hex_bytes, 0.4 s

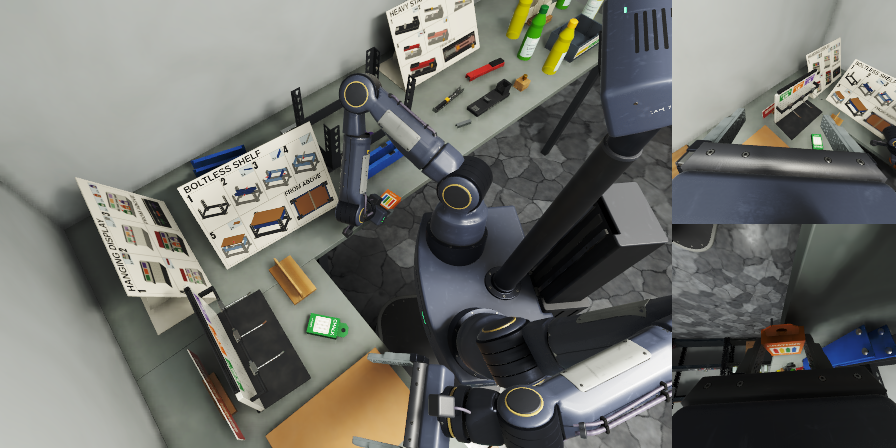R 111 1111 699, 46 72 52, -75 0 66, 55. L 30 671 76, -84 50 19, 22 0 98, 110. Base. Camera 1149, -3 87 50, 100 3 0

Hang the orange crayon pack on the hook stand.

9D57353F2745A348D9890800800800800800800000800800800
